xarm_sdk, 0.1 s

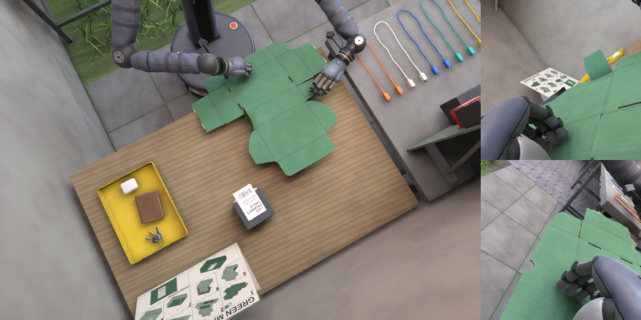R 432 -58 5, 1 3 -100, 8 100 3, 66, tips 15 6 124, 21 87 125, 4 87 125, -12 87 122, -28 89 109. L 656 187 31, 23 -61 -76, -27 71 -65, 36, tips 15 -21 124, 21 -72 125, 4 -73 125, -12 -73 122, -28 -75 109. Base. Camera 927 -303 1174, -14 7 -99, 48 88 0
right.set_servo_cartesian([432.5, -57.7, 5.4, 178.0, 0.3, 175.5])
right.set_gripper_position(581)
right.move_thumb(15.2, 6.4, 123.9)
right.move_index(21.2, 86.6, 125.4)
right.move_middle(3.8, 87.4, 124.9)
right.move_ring(-12.5, 86.7, 121.6)
right.move_little(-27.9, 89.2, 109.2)
left.set_servo_cartesian([656.3, 186.8, 31.3, -139.7, 0.0, -159.2])
left.set_gripper_position(323)
left.move_thumb(15.0, -21.2, 124.4)
left.move_index(21.1, -72.4, 125.2)
left.move_middle(4.1, -73.0, 125.3)
left.move_ring(-12.3, -73.3, 121.7)
left.move_little(-27.5, -75.1, 109.2)
base.move(0.0, 0.0, 0.0)

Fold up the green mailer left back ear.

right.set_servo_cartesian([432.8, -58.4, 2.0, 178.5, -0.1, 175.6])
right.move_thumb(15.2, 6.5, 124.0)
right.move_index(21.2, 86.3, 125.3)
right.move_middle(4.0, 87.3, 124.8)
right.move_ring(-12.5, 87.1, 121.8)
right.move_little(-27.4, 89.3, 109.3)
left.set_servo_cartesian([656.4, 180.4, 33.5, -139.9, -0.2, -159.2])
left.set_gripper_position(324)
left.move_thumb(15.1, -21.1, 123.9)
left.move_index(21.1, -72.9, 125.2)
left.move_middle(4.1, -72.9, 125.4)
left.move_ring(-12.4, -73.7, 121.7)
left.move_little(-27.5, -75.6, 109.2)
